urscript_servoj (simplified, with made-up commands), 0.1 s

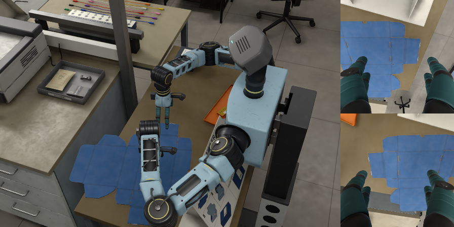R joints 70 26 -71 106 75 -105 -30, 422 -54 233, -1 0 -100, -26 97 0, 112, tips 19 -66 131, 19 66 131, -19 66 131, -19 -66 131. L joints 59 66 -60 134 83 -99 -10, 349 218 233, 0 0 -100, -26 97 0, 112, tips 19 66 131, 19 -66 131, -19 -66 131, -19 66 131. Torso joints 777. Base. Camera -106 1017 1491, 29 -62 -72, -92 -39 -4
right: servoj([1.2229, 0.4553, -1.2308, 1.8479, 1.3149, -1.8260, -0.5247])
right: rq_move(0)
right: set_thumb([0.019, -0.066, 0.131])
right: set_index([0.019, 0.066, 0.131])
right: set_middle([-0.019, 0.066, 0.131])
right: set_ring([-0.019, -0.066, 0.131])
left: servoj([1.0380, 1.1532, -1.0516, 2.3468, 1.4405, -1.7321, -0.1827])
left: rq_move(0)
left: set_thumb([0.019, 0.066, 0.131])
left: set_index([0.019, -0.066, 0.131])
left: set_middle([-0.019, -0.066, 0.131])
left: set_ring([-0.019, 0.066, 0.131])
set_torso([0.777])
set_base([0.000, 0.000, 0.0000])

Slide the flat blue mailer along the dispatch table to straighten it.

right: servoj([1.2264, 0.4538, -1.2285, 1.8486, 1.3186, -1.8301, -0.5228])
left: servoj([1.0499, 1.1548, -1.0560, 2.3466, 1.4496, -1.7326, -0.1820])
set_torso([0.774])
set_base([0.000, 0.000, 0.0001])
